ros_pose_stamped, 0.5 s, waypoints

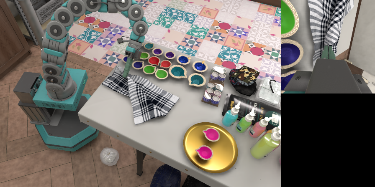R 472 -48 33, -22 -66 -72, -32 -65 69, 2. Camera 642 -753 856, -8 59 -80, 99 14 0
pose: {position: {x: 0.4716, y: -0.0481, z: 0.0329}, orientation: {x: 0.906, y: -0.191, z: -0.042, w: 0.374}}
gripper: {position: 0.0020}

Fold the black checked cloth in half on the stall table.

pose: {position: {x: 0.4736, y: -0.0445, z: 0.0195}, orientation: {x: 0.901, y: -0.190, z: -0.044, w: 0.389}}
gripper: {position: 0.0000}
